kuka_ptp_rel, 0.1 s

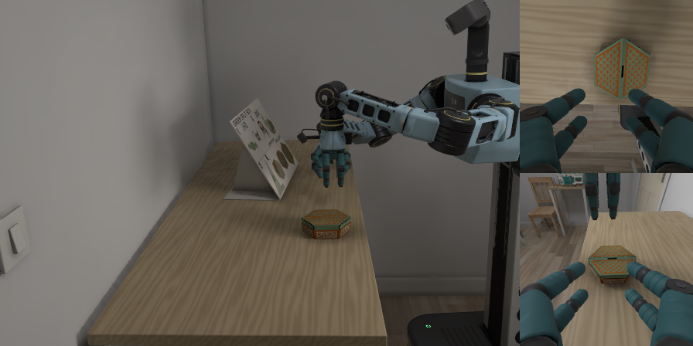R joints 55 18 -55 88 91 -50 52, 515 131 135, 10 92 -37, 99 -11 0, 46, tips 19 -31 131, 19 31 131, -19 31 131, -19 -31 131. L joints 95 52 -78 82 91 -106 116, 529 314 166, 0 0 -100, -8 -100 0, 48, tips 19 32 131, 19 -32 131, -19 -32 131, -19 32 131. Torso joints 614. Base. Camera 691 1773 633, 2 -96 -29, -100 0 -6

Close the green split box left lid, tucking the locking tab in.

END
